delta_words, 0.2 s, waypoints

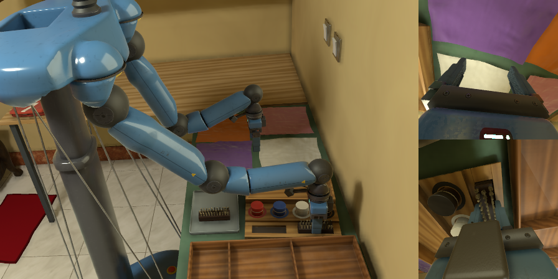R 260 985 962, 0 100 0, -10 0 -99, 31. L 106 949 1424, 0 100 0, -4 0 100, 94. Base. Camera 1798, -5 54 84, 100 9 0

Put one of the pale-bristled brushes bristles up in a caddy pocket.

R right 0 tipaway 0 open 15
